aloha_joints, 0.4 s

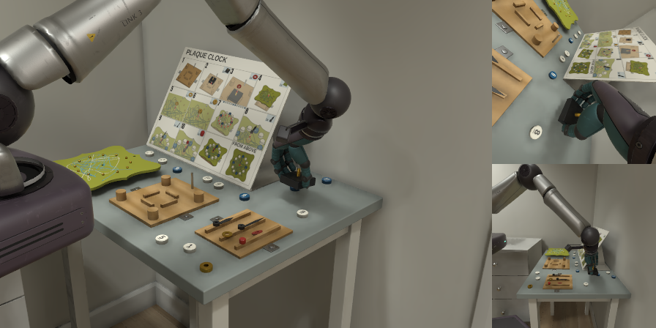R joints 16 61 -10 70 -121 -59 41, 647 -113 63, 22 -5 -97, 23 97 0, 52, tips 15 12 125, 21 78 125, 4 79 125, -12 76 122, -28 74 109. Torso joints 713. Base. Camera -263 -646 507, 75 55 -37, 59 -81 2
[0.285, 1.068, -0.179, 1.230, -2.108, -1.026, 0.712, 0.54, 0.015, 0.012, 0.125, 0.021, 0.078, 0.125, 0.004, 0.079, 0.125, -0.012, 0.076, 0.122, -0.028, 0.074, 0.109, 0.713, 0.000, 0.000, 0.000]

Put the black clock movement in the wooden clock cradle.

[0.199, 0.875, -0.101, 1.650, -1.994, -0.832, 0.536, 0.39, 0.015, 0.024, 0.123, 0.021, 0.070, 0.124, 0.004, 0.074, 0.124, -0.012, 0.076, 0.122, -0.028, 0.074, 0.109, 0.712, 0.000, 0.000, 0.000]
